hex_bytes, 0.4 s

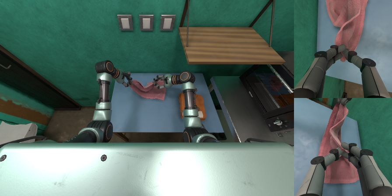R 60 578 460, -71 61 35, 0 -50 87, 0, tips 0 -7 146, 12 3 147, -12 2 147. L -125 575 466, 40 86 31, 0 34 -94, 0, tips 0 9 146, 12 -2 147, -12 -8 147. Base. Head 0 60. Camera 755, 0 87 50, 100 0 0

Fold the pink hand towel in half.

7E78057F7800800800FFF8008008008008008008008008008147FB80C7FB7F9801FFF80080080080080080080080080077E90E79C800800
